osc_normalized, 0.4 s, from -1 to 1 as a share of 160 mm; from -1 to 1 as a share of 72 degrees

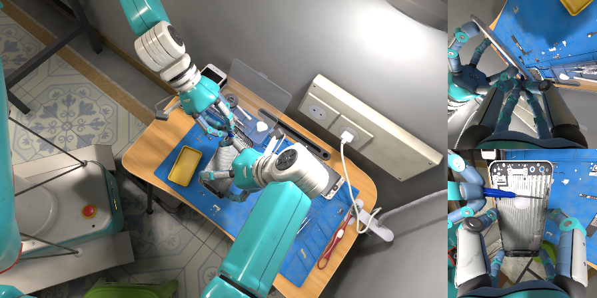R 571 -142 130, -39 41 -82, -12 -91 -40, 96, tips 0 -55 124, 53 0 124, 0 54 123, -56 0 124. L 591 -63 163, 43 -59 -68, -52 45 -72, 4, tips 0 9 123, 9 0 123, 0 -9 123, -10 0 124. Base. Camera 474 -329 785, 15 33 -93, 95 -30 5

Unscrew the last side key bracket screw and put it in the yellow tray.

[0.000, 0.000, 0.000, 0.000, 0.000, 0.000, -0.28, 0.000, 0.000, 0.000, 0.000, 0.000, 0.000, 0.000, 0.000, 0.000, 0.000, 0.000, 0.000, 0.006, -0.006, -0.009, 0.000, 0.000, 0.000, 1.00, 0.000, 0.000, 0.000, 0.000, 0.000, 0.000, 0.000, 0.000, 0.000, 0.000, 0.000, 0.000, 0.000, 0.000, 0.000]
